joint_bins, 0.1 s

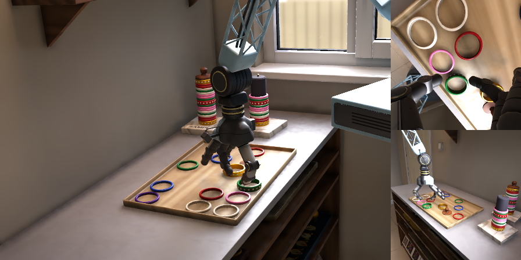R joints -81 41 -33 128 54 27 11, 361 398 54, 0 0 -100, 99 -12 0, 57, tips 0 -41 165, 30 124 157, 0 39 167, -30 124 158. Torso joints 523. Camera -699 1263 671, 78 -54 -33, -59 -80 -8

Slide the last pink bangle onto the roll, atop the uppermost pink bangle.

122 130 128 127 131 127 140 96 128 128 128 128 128 128 128 128 128 128 128 128 128
